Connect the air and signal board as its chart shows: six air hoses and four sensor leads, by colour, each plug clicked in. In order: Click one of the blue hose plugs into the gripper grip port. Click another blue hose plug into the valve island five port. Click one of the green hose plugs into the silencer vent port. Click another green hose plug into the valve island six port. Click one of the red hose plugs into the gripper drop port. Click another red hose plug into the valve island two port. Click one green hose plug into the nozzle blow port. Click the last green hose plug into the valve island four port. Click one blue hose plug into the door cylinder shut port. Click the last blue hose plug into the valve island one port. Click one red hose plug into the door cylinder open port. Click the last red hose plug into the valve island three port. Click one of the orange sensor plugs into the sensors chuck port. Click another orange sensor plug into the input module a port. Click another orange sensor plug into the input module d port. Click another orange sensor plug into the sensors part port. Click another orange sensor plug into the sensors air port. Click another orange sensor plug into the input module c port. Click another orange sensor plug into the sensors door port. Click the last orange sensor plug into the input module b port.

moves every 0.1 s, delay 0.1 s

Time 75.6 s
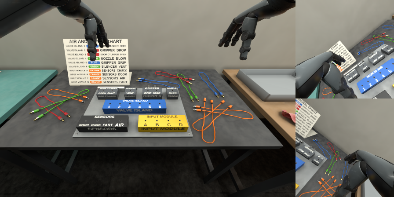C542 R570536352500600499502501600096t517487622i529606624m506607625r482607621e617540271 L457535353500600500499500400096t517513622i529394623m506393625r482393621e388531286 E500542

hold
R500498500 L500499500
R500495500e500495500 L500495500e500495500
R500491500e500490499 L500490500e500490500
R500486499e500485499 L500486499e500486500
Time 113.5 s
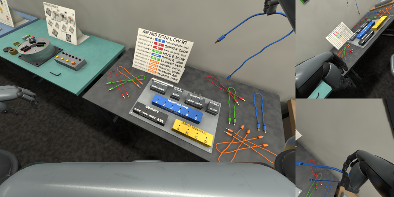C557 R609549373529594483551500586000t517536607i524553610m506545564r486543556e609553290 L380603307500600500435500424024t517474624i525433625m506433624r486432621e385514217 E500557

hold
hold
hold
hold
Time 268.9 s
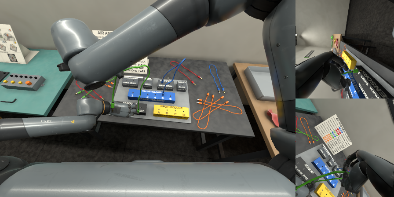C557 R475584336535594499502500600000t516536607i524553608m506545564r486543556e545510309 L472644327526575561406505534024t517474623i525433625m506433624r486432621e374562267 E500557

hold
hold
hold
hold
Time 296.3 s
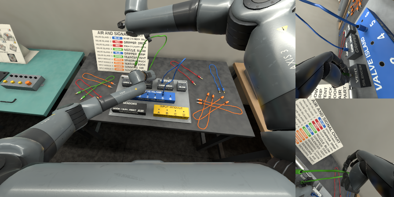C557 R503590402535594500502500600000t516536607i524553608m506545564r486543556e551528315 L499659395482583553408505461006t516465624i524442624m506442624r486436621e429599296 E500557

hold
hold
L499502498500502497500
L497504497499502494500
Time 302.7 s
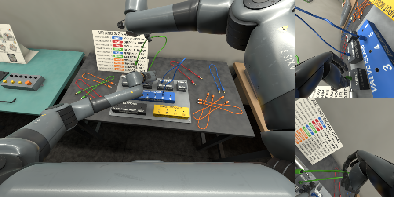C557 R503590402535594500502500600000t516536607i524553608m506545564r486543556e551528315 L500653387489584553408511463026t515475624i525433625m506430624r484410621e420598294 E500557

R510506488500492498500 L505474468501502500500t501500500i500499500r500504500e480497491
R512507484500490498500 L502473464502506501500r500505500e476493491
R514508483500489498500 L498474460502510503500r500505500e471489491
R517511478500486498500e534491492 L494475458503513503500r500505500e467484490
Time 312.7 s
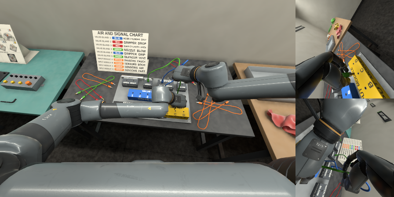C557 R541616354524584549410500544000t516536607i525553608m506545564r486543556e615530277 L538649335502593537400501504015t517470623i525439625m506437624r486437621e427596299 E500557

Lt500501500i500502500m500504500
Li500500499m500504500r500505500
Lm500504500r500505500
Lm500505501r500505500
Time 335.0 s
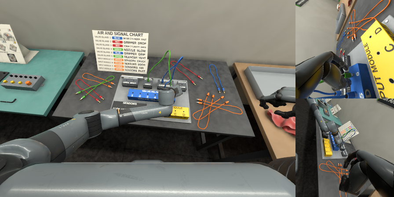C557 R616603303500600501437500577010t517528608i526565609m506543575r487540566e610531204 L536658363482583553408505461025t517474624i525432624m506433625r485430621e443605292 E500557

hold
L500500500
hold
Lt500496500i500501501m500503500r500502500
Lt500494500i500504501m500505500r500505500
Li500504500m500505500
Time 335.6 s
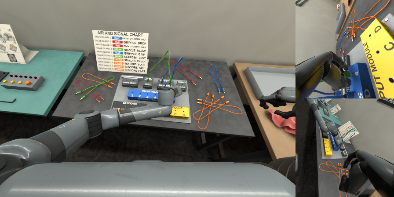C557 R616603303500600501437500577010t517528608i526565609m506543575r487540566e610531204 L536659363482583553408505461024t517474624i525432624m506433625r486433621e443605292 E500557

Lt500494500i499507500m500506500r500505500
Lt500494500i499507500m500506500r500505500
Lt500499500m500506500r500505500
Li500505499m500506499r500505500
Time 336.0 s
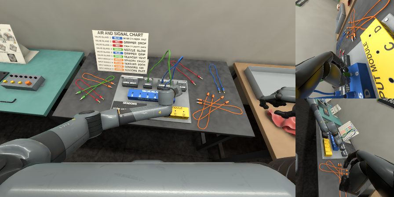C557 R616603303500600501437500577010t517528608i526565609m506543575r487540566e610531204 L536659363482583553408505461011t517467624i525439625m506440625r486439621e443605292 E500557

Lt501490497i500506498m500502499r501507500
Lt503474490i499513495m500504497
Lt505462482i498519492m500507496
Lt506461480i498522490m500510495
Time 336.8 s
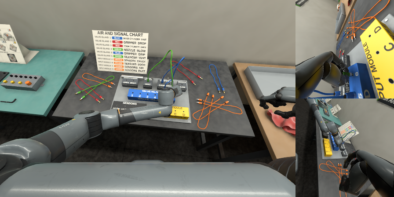C557 R616603303500600501437500577010t517528608i526565609m506543575r487540566e610531204 L536659363482583553408505461005t516463623i525441625m506441625r487448621e443605292 E500557

hold
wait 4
Lt505478492i500501500m500514492r499493500
Lt505477491
Lr499493499
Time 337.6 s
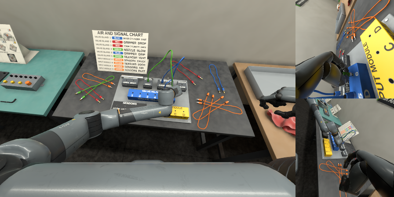C557 R616603303500600501437500577010t517528608i526565609m506543575r487540566e610531204 L536659363482583553408505461006t516463623i525440625m506441625r487447621e443605292 E500557

Lt503478491r499492500
Lr499491500
Lm500514493r499489501
Lr499489501
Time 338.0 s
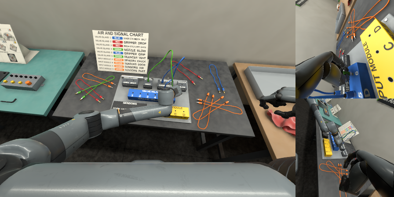C557 R616602303500600501437500577010t517528608i526565609m506543575r487540566e610531204 L536659363482583553408505461006t517462623i525437626m506441625r486436621e443605292 E500557

hold
hold
L500502499504501496500
L499505498506502494500
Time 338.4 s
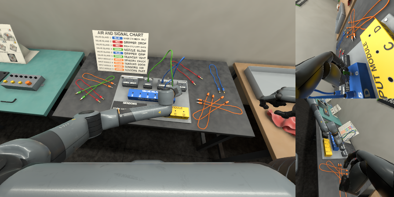C557 R616602303500600501437500577010t517528608i526565609m506543575r487540566e610531204 L536659363482583553408505461006t518461623i525437626m506441625r485425622e443605292 E500557

L500506499500501497500
L501506501495499501500
L503507501498499504500e507496505
L503509499504499506500e508500500
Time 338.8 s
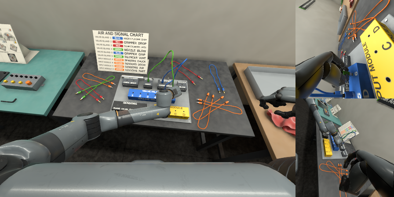C557 R617602303501600501437500577010t517528608i526565609m506543575r487540566e611531205 L536659364486583554408509462005t517461622i525436626m506442625r485425622e443606291 E500557

L501510497508500502500e502506493
L499511495509502497500
L497511496504503493500
L495511499498504491500r499494499
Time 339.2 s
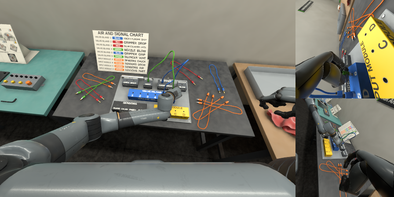C557 R617602303500600501437500577010t517528608i526565609m506543575r487540566e610531205 L536660363485576563408511463005t516460622i525436626m506441625r485425622e442608289 E500557

L496512502493503493500i500504499
L498512504490501497500t504480492i500504499
L501512505490498503500t504481492i500503499r500498500
L503512504492497508500t505481491
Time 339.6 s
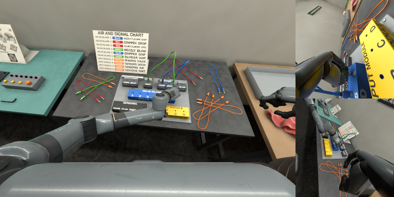C557 R617602303501600501437500577010t517528608i526565609m506543575r487540566e611531205 L536660363495581558408519466003t516457621i525434627m506441625r484420621e439607290 E500557

L505512501498497510500i500503499
L506511498503498509500
L504509495504501502500t506482491m500509494
L502510496503503495500t506481491i500502500m500510494
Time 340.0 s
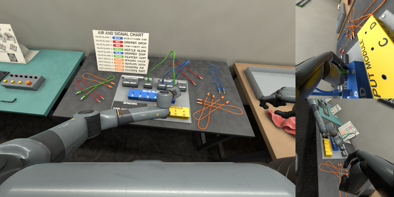C557 R617602303501600501437500577010t517528608i526565609m506543575r487540566e611531204 L536662364483581556408507461000t515456620i525433626m506448622r484419621e443605292 E500557

L502509496m500511493
R502501501 L504507496499501499500i500502500m500512493e499500500
L505501497t507481490i500502499m500512492
L505496498m500513492
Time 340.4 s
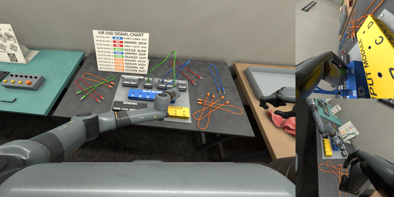C557 R617602303501600501437500577010t517528608i526565609m506543575r487540566e611531204 L535662364488580559408513463000t515455620i525432627m506448622r484419621e441606291 E500557

L506496498
R501500500
L506497496
Li500501500
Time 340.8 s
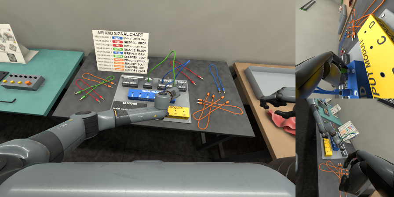C557 R617602303500600500437500577010t517528608i526565609m506543575r487540566e610531204 L534661363487580558408512463000t517455620i525431626m506449621r484419621e440605291 E500557

Lt504485493m500509495
L503499499t501495498i500501500m500503498
L500500501t500501500i500500499m500499500
L500500501i500499500m500498500r500498500
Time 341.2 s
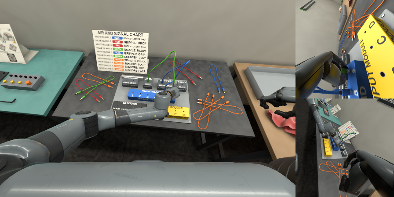C557 R617602303500600501437500577010t517528608i526565609m506543575r487540566e610531204 L534661364487580558408512463000t517456620i525431626m506449621r484419621e440605291 E500557

Lt499502500i500498500m500498500r500497500
L500499499t500502500i500497500m500498500r500496500
R499500501 L501497498499500500500t500507501i500495500m500492501r499494500
L502494497498499501500t500513502i500499499m500488502r500496500
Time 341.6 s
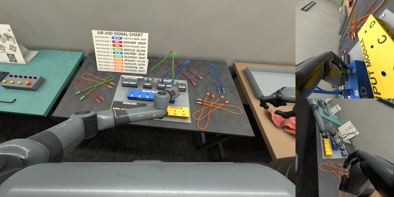C557 R617602303500600501437500577010t517528608i526565609m506543575r487540566e610531204 L534661364488580558408512464004t517459621i526429626m506447621r484416621e439605291 E500557

L504491496498499502500i500503499m500486503r500499500
L506489494498499502500t500509502i500505499m500492502r500503500
L506488494497499503500i500504499r500504500
L505489495497499503500t500503501i500503500r500505500
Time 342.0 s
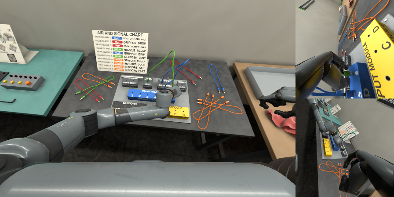C557 R616602303500600501437500577010t517528608i526565609m506543575r487540566e610531204 L535658362485582556408509462022t517471623i526430625m506433624r484414621e440604293 E500557

R500500499 L505492496r500504500
L503495498499500501500i500501500r500505500
Lr500505500
R500500500 Lr500505500
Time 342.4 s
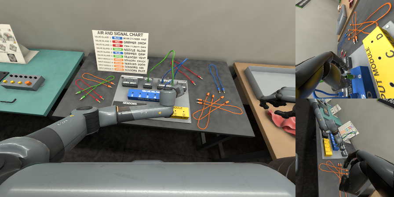C557 R616602303500600501437500577010t517528608i526565609m506543575r487540566e610531204 L537654360482583553408505461024t517473623i525433625m506433624r484419621e441602295 E500557

Lr500504500
Lr500504500
Lr500505500
L499503501r500505500
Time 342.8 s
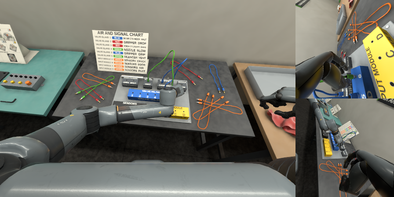C557 R616602303500600501437500577010t517528608i526565609m506543575r487540566e610531204 L537654360482583553408505461024t517474624i525433625m506433624r485424621e441602295 E500557

L498509505r500505500
L499511506r500504500
L499509505r500503500
L500506503r500502500
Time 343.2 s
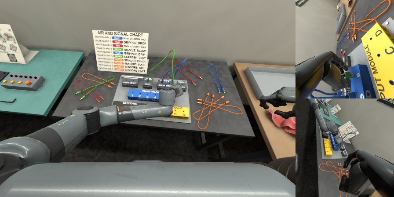C557 R616602303500600501437500577010t517528608i526565609m506543575r487540566e610531204 L537657362482583553408505461024t517474624i525433625m506433624r485430621e442602295 E500557

hold
hold
L499500500
hold
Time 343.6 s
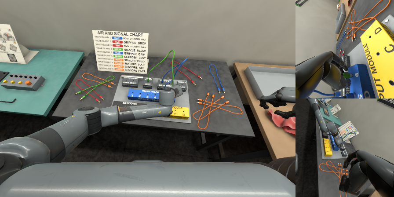C557 R616602303500600501437500577010t517528608i526565609m506543575r487540566e610531204 L537659363482583553408505461024t517474624i525433625m506433624r486432621e443603294 E500557

hold
Lt500498500i500503500m500502501r500503500
Lt500495500i500505500m500504501r500505500
Lm500504500
Lt500496500i500505500m500506500r500505500
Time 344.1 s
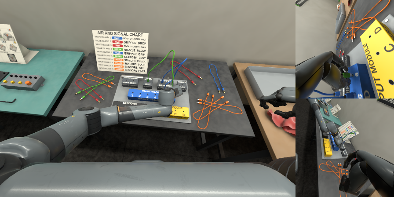C557 R616602303500600501437500577010t517528608i526565609m506543575r487540566e610531204 L537659363482583553408505461018t517471624i525436625m506435625r486436621e443603294 E500557

Lt500496500i500505500m500506500r500505500
Lt500496500i500505500m500505500r500505500
Lt500496500i499505500m500506500r500505500
Lt500499500i500501500m500501500r501506500
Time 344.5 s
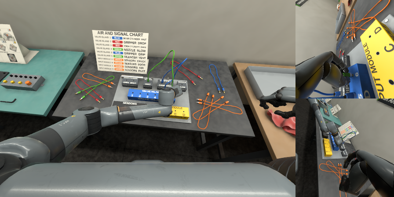C557 R616602303500600501437500577010t517528608i526565609m506543575r487540566e610531204 L537659363482583553408505461010t517468624i525441625m506441625r486441621e443603294 E500557

Lt502485495i499508497m500504498
Lt504471487i499515493m500507495
Lt505463481i498521490m500511494
Lt505465482
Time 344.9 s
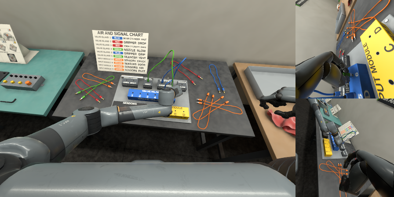C557 R616602303500600501437500577010t517528608i526565609m506543575r487540566e610531204 L537659363482583553408505461006t516464623i525442625m506441625r487447621e443603294 E500557

Li498522490m500513494r500501500
L500499500501500500500
hold
hold
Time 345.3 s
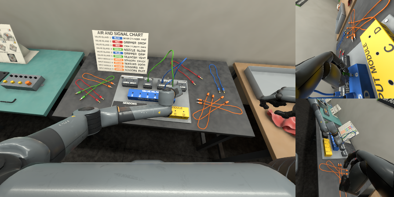C557 R616602303500600501437500577010t517528608i526565609m506543575r487540566e610531204 L537659363482583553408505461005t516463622i525442625m506441625r487447621e443603294 E500557

hold
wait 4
Lt502490498i499510496m500508496r499493500
Lt505478492i499513495m500514492
Lr499493499
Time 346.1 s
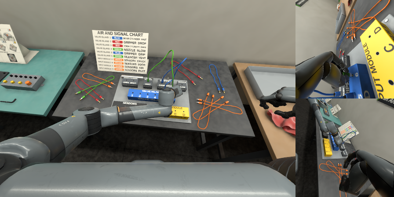C557 R616602303500600501437500577010t517528608i526565609m506543575r487540566e610531204 L537659363482583553408505461006t516465623i524442625m506441625r487445621e443603294 E500557

Li499511495m500513493r499492500
Lt504478492r499491500
Lt503478492r499489501
Lt503478493r499489501
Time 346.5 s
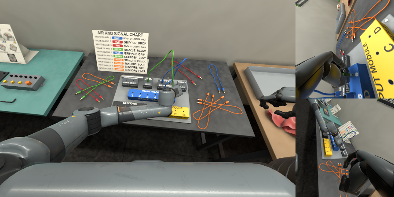C557 R616602303500600501437500577010t517528608i526565609m506543575r487540566e610531204 L537659363482583553408505461006t516465624i524442624m506442624r486434621e443603294 E500557

Lr499489500
hold
hold
hold
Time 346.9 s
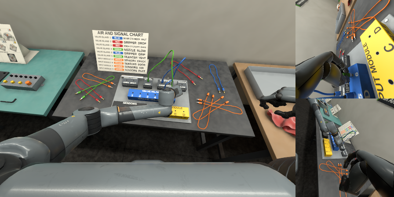C557 R616602303500600501437500577010t517528608i526565609m506543575r487540566e610531204 L537659363482583553408505461006t516466624i524443624m506443624r485422621e443603294 E500557

hold
L498502499504502495500
L497505498507503491500
L498506499501502494500
L499506502495500500500
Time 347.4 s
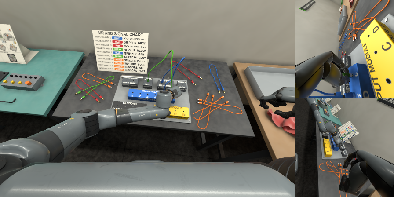C557 R616602303500600501437500577010t517528608i526565609m506543575r487540566e610531204 L536659363489581558408513464006t515466624i524443623m506442624r485422621e440605291 E500557

L502507501498498505500e507495506
L503508499504498506500
L500509497508500502500
L496510496509502497500
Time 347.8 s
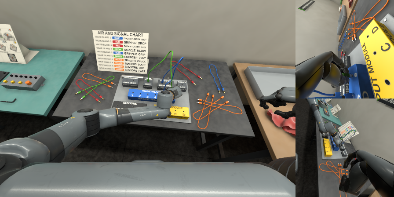C557 R616602303500600501437500577010t517528608i526565609m506543575r487540566e610531204 L537660363485580558408510463006t514466624i524444623m506443624r485422621e442604293 E500557

L494510497505503492500
L493510499499503490500r500497500
L494510502493502493500t506479493
L496511504489501497500t506481494i499511495m500514493
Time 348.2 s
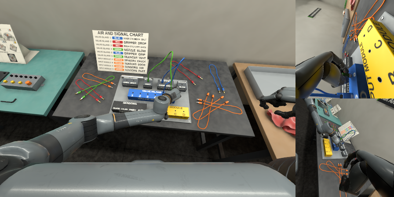C557 R617602303500600501437500577010t517528608i526565609m506543575r487540566e610531205 L536660362495576565408522468006t513465624i524443623m506441624r485421621e438608289 E500557

L498512505490499503500t506481494
L500513504492497508500
L502514502497496511500
L501515500503497509500
